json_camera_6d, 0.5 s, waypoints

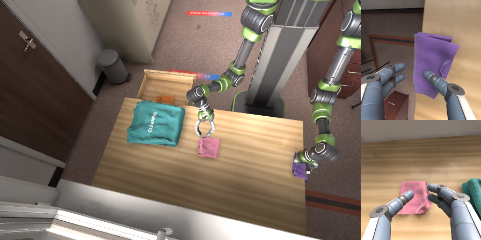R 135 79 1179, -6 94 35, -98 -13 17, 27, tips 0 -23 146, 12 21 147, -12 21 147. L 692 248 1157, 38 46 80, -90 -1 43, 34, tips 0 12 146, 12 -39 147, -12 -39 147. Base. Camera 2022, -11 -44 -89
{"right": {"position": [0.135, 0.079, 1.179], "rotation": [-0.200, 0.329, -0.923, -0.978, -0.128, 0.166], "gripper": 0.027, "thumb": [0.000, -0.023, 0.146], "index": [0.012, 0.021, 0.147], "middle": [-0.012, 0.021, 0.147]}, "left": {"position": [0.692, 0.248, 1.157], "rotation": [-0.212, 0.886, -0.413, -0.902, -0.015, 0.432], "gripper": 0.034, "thumb": [0.000, 0.012, 0.146], "index": [0.012, -0.039, 0.147], "middle": [-0.012, -0.039, 0.147]}, "base": [0.000, 0.000, 0.000]}

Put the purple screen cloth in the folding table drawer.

{"right": {"position": [0.135, 0.079, 1.179], "rotation": [-0.200, 0.329, -0.923, -0.978, -0.128, 0.166], "gripper": 0.027, "thumb": [0.000, -0.023, 0.146], "index": [0.012, 0.022, 0.147], "middle": [-0.012, 0.022, 0.146]}, "left": {"position": [0.687, 0.250, 1.163], "rotation": [-0.212, 0.886, -0.411, -0.901, -0.015, 0.433], "gripper": 0.034, "thumb": [0.000, 0.012, 0.145], "index": [0.012, -0.039, 0.147], "middle": [-0.012, -0.040, 0.147]}, "base": [0.000, 0.000, 0.000]}
